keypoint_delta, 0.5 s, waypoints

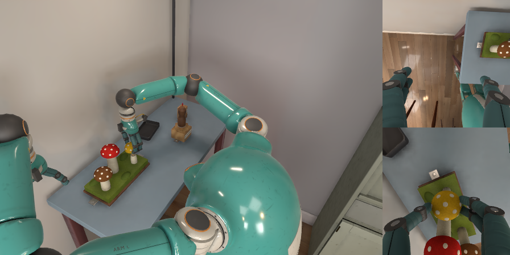R -220 735 823, 0 100 1, 68 1 -74, 49, tips 0 -35 145, 12 31 146, -12 32 147. L -372 586 430, -1 100 1, 48 0 88, 126, tips 0 75 145, 12 -74 147, -12 -74 147. Base. Camera 865, 3 61 80, 100 -5 0

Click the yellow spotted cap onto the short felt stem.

R503523504510501488490500509t500526492i500479494m500478494 L499500501502501498502500498 B500499500
